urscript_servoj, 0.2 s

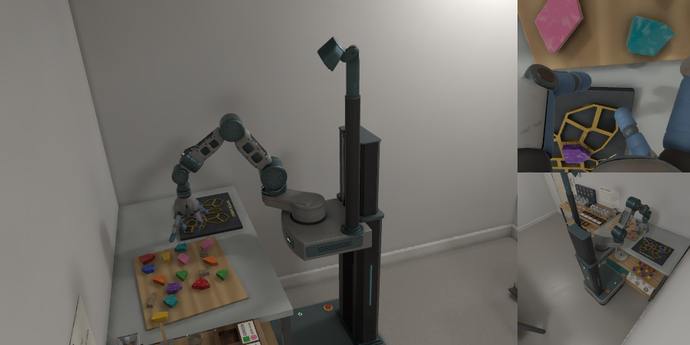R joints 47 -40 27 108 0 46 34, 549 -172 66, 0 0 -100, 75 -66 0, 47, tips 0 -33 157, 124 0 138, 0 33 158, -124 0 139. Torso joints 573. Base. Camera 544 1517 1042, -17 -90 -41, -97 22 -8
servoj([0.8206, -0.6908, 0.4685, 1.8801, 0.0070, 0.7951, 0.5924])
rq_move(180)
set_thumb([0.000, -0.033, 0.157])
set_index([0.124, 0.000, 0.138])
set_middle([0.000, 0.033, 0.158])
set_ring([-0.124, 0.000, 0.139])
set_torso([0.573])
set_base([0.000, 0.000, 0.0000])

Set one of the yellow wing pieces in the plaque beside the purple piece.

servoj([0.7422, -0.7433, 0.4883, 1.8468, 0.0070, 0.8074, 0.4440])
set_index([0.124, 0.000, 0.139])
set_ring([-0.124, 0.000, 0.138])
set_base([0.000, 0.000, 0.0001])
